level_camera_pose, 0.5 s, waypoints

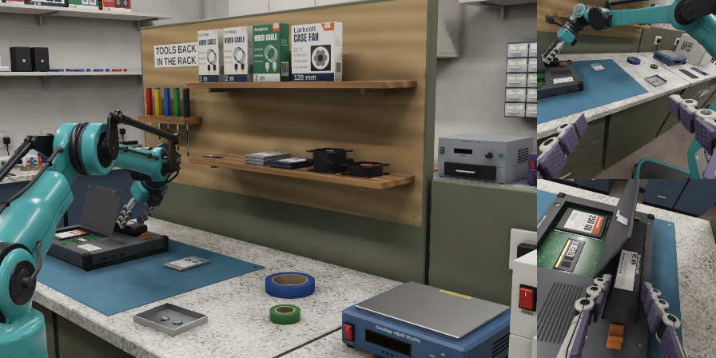R -390 389 1711, -47 74 48, 71 0 70, 47. L -699 271 1277, 93 33 15, 27 -36 -89, 116. Camera 471, 0 16 99, 100 1 0
R403597678453574548571500570047 L325568569593533515527464411116

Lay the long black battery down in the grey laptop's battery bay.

R402600678453573549571500570037
